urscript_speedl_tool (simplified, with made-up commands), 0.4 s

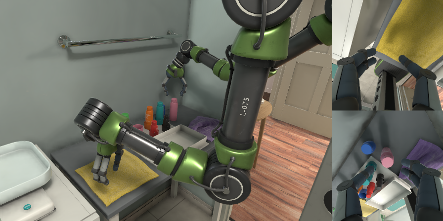R 66 423 1159, 5 100 0, 100 -5 7, 60, tips 0 -39 146, 12 38 147, -12 38 147. L -151 488 583, -6 100 -1, 36 3 93, 49, tips 0 34 145, 12 -33 146, -12 -33 146. Base. Camera 581, 2 41 91, 100 -5 0

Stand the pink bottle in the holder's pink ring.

right: speedl(in_tool([-0.001, -0.002, 0.021, 0.00, 0.00, 0.00]), a=5)
right: rq_move(150)
right: set_thumb([0.000, 0.012, 0.000])
right: set_index([0.000, -0.013, 0.000])
right: set_middle([0.000, -0.012, 0.000])
left: speedl(in_tool([0.000, 0.000, 0.000, 0.00, 0.00, 0.00]), a=5)
left: rq_move(155)
left: set_thumb([0.000, 0.000, 0.000])
left: set_index([0.000, 0.000, 0.000])
left: set_middle([0.000, 0.000, 0.000])
set_base([0.000, 0.000, 0.000])
